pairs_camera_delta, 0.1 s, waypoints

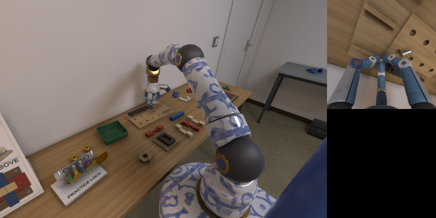R -65 -27 967, -5 85 53, -73 33 -59, 8, tips 0 -13 147, 10 5 147, -10 6 147. Base. Camera 529, 5 -84 -54

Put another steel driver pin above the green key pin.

position x=+1 y=-8 z=-5 rotation rx=-0.1 ry=+0.2 rz=+0.4 grip=-8 thumb thumb_x=+0 thumb_y=+9 thumb_z=-4 index index_x=-13 index_y=-7 index_z=-8 middle middle_x=+13 middle_y=-7 middle_z=-8 | base forward=+0 left=+0 turn_left=+0.0
